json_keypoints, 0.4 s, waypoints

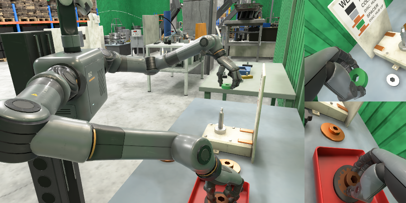R 556 -322 28, 2 1 -100, 90 43 2, 33, tips 16 21 123, 26 70 125, 6 69 125, -14 42 56. L 691 228 202, -1 0 -100, -76 65 1, 42, tips 17 -16 123, 26 -75 125, 6 -75 124, -14 -43 56. Base. Camera 416 -822 501, -8 94 -34, 100 7 -4
{"right": {"points": [554.3, -322.6, 148.1, 532.4, -333.1, 27.7, 579.9, -310.6, 28.6], "thumb": [16.3, 20.8, 123.1], "index": [25.7, 70.4, 124.5], "middle": [5.6, 69.3, 124.5], "ring": [-13.5, 42.3, 56.3]}, "left": {"points": [692.0, 229.0, 321.9, 666.9, 248.6, 202.1, 714.5, 208.3, 201.7], "thumb": [17.4, -16.2, 123.5], "index": [26.1, -74.9, 124.8], "middle": [5.6, -75.4, 124.4], "ring": [-13.6, -43.1, 55.9]}, "base": [0.0, 0.0, 0.000]}

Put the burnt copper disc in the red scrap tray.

{"right": {"points": [552.8, -324.5, 148.1, 528.6, -336.4, 27.7, 580.1, -311.6, 28.5], "thumb": [16.5, 18.2, 123.2], "index": [25.8, 73.5, 124.7], "middle": [5.6, 72.3, 124.7], "ring": [-13.4, 42.4, 56.2]}, "left": {"points": [692.9, 229.2, 321.3, 673.0, 243.7, 201.4, 710.1, 212.7, 201.2], "thumb": [21.7, -55.2, 110.4], "index": [24.1, -54.9, 119.5], "middle": [5.6, -54.3, 117.4], "ring": [-13.5, -43.1, 55.8]}, "base": [0.0, 0.0, -0.001]}
